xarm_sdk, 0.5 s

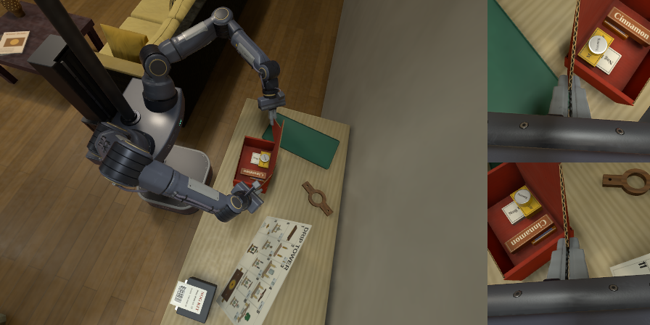R 614 -200 175, 37 59 -72, 85 -53 0, 2. L 611 134 174, 29 -46 -84, -85 -53 0, 2. Base. Camera 590 -475 1027, -7 40 -91, 97 24 4
right.set_servo_cartesian([614.4, -199.7, 174.8, 179.6, -44.2, 58.2])
right.set_gripper_position(15)
left.set_servo_cartesian([611.0, 133.7, 174.5, -179.8, -33.1, -57.8])
left.set_gripper_position(15)
base.move(0.0, 0.0, 0.0)

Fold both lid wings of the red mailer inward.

right.set_servo_cartesian([595.9, -181.1, 175.2, 179.9, -44.0, 36.6])
right.set_gripper_position(0)
left.set_servo_cartesian([592.0, 115.1, 174.8, -180.0, -33.0, -36.1])
left.set_gripper_position(3)
